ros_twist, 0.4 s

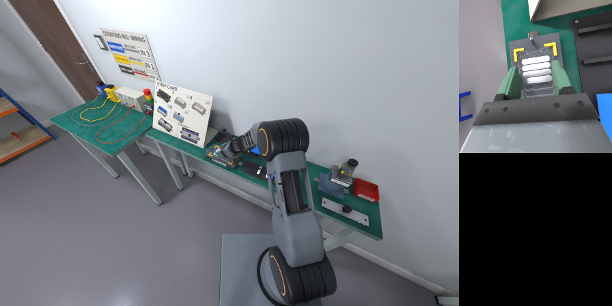R 592 216 48, 34 65 -68, 89 -46 0, 54. Base. Camera 19 167 667, 67 1 -74, 1 -100 0

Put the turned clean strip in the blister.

twist: {linear: {x: 0.000, y: 0.000, z: 0.000}, angular: {x: 0.00, y: 0.00, z: 0.00}}
gripper: {position: 0.069}
cmd_vel: {linear: {x: 0.000, y: 0.000}, angular: {z: 0.000}}
